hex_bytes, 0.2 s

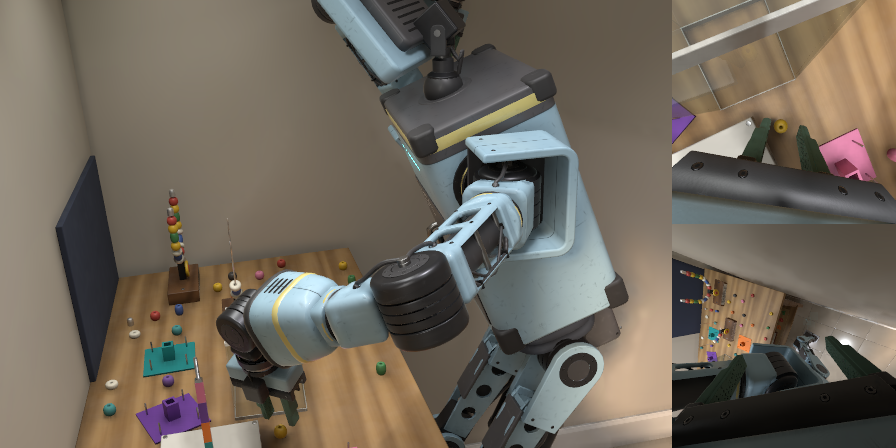R 196 282 1688, -35 94 -3, 71 28 64, 110. L -137 720 984, 12 97 23, 89 0 -46, 37. Base. Camera 765, -2 37 93, 100 6 0

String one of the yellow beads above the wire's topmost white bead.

8008008008008008000007D17DC8B27F37EC7E0A9C800800800
